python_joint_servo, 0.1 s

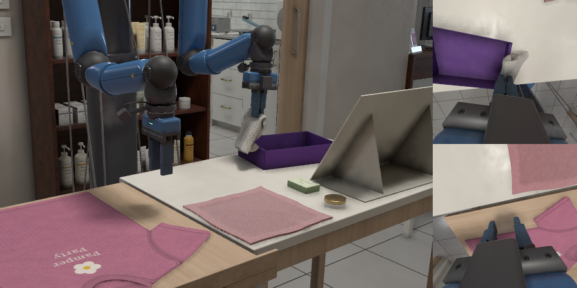R joints -2 12 90 0 -102 -87, 507 -204 882, -1 0 -100, 100 -3 -1, 39. L joints 8 -11 125 6 -112 -19, 363 231 934, 5 -10 -99, -24 -97 8, 6. Torso joints 759. Base. Camera 1555 -871 1272, -76 60 -26, 62 79 2
right.servo_j([-0.029, 0.205, 1.573, -0.001, -1.783, -1.511])
right.gripper.move(0.039)
left.servo_j([0.138, -0.189, 2.181, 0.112, -1.951, -0.331])
left.gripper.move(0.006)
torso.move(0.759)
base.move(0.000, 0.000, 0.000)

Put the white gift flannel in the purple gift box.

left.servo_j([0.221, -0.154, 2.115, 0.156, -1.965, -0.405])
